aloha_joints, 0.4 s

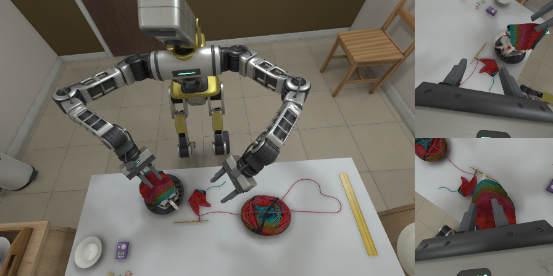R joints 103 48 -97 102 -87 57 12, 535 -133 941, 42 39 -82, 68 -73 0, 31. L joints 97 40 -90 76 -60 56 -36, 590 103 967, 28 -66 -69, -92 -40 1, 66. Torso joints 302. Camera 772 107 1623, -51 -5 -86, 4 100 -8
[1.689, 0.694, -1.574, 1.335, -1.049, 0.976, -0.634, 0.60, 1.805, 0.846, -1.691, 1.774, -1.526, 0.992, 0.207, 0.28, 0.302]

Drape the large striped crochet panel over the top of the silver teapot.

[1.689, 0.695, -1.575, 1.335, -1.049, 0.976, -0.633, 0.60, 1.814, 0.850, -1.685, 1.777, -1.517, 1.004, 0.206, 0.28, 0.302]
